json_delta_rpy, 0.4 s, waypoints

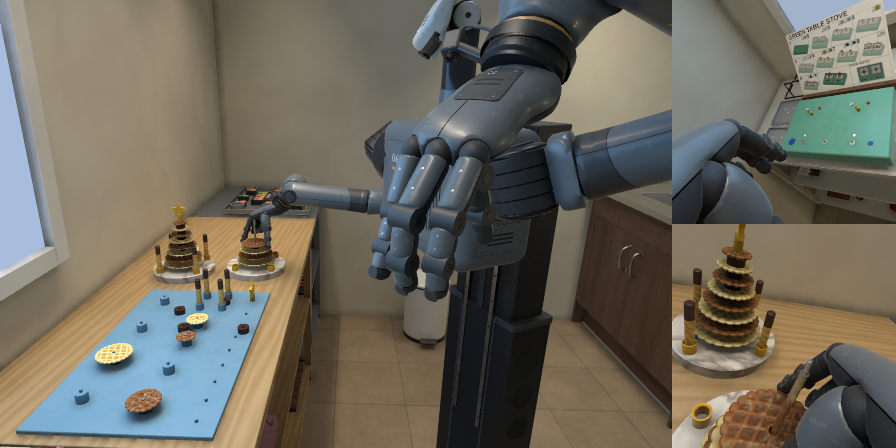R 283 -666 98, 27 17 -95, 55 -84 0, 58, tips 17 -5 124, 28 95 127, 6 45 65, -13 42 58. L 393 441 476, 0 0 -100, -94 -34 0, 96, tips 17 13 122, 29 -106 123, 6 -107 125, -18 -107 121. Base. Camera 599 706 596, -38 -87 -30, -92 40 1

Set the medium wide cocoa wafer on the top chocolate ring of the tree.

{"right": {"position": {"x": 0.2, "y": -0.4, "z": -0.4}, "rotation": {"roll": 0.0, "pitch": 0.1, "yaw": 0.0}, "grip": 0.61, "thumb": {"thumb_x": 0.0, "thumb_y": -1.1, "thumb_z": 0.0}, "index": {"index_x": 0.0, "index_y": 1.4, "index_z": 0.0}, "middle": {"middle_x": 0.0, "middle_y": -0.4, "middle_z": 0.2}, "ring": {"ring_x": 0.1, "ring_y": 0.0, "ring_z": -0.1}}, "left": {"position": {"x": 0.3, "y": -0.5, "z": 0.0}}, "base": {"forward": -0.1, "left": 0.0, "turn_left": 0.0}}
